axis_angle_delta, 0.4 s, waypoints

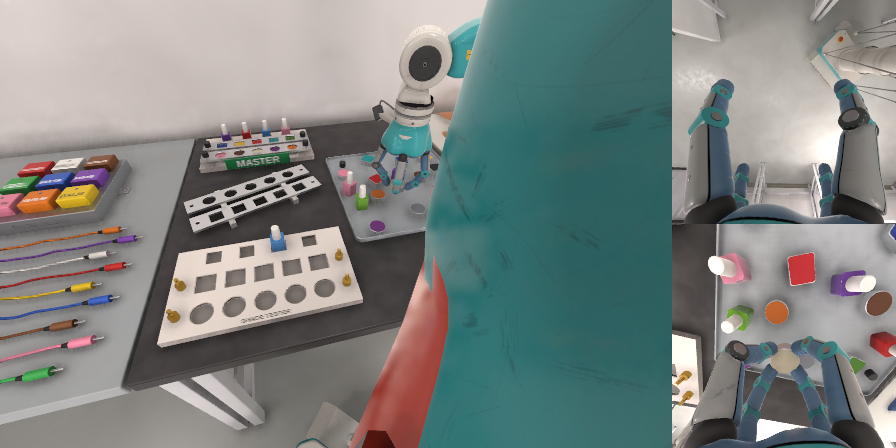R 223 -498 70, 1 0 -100, -97 -24 -1, 25, tips 0 -19 122, 20 0 123, 0 20 122, -19 0 123. L 349 442 527, 0 0 -100, 0 -100 0, 126, tips 0 73 123, 73 0 123, 0 -73 123, -73 0 123. Base. Head -60 45. Camera 116 -70 377, 35 -61 -71, -87 -50 0

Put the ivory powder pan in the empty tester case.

right position: 4.4 15.6 -0.1; rotation: -0.70 0.67 -0.24 0.2; gripper: 1.1; thumb: 0.0 2.0 -1.2; index: -3.0 0.0 -1.9; middle: 0.0 -2.9 -1.8; ring: 2.9 0.0 -1.9
left position: 0.0 0.0 0.0
base: 0.0 0.0 0.0
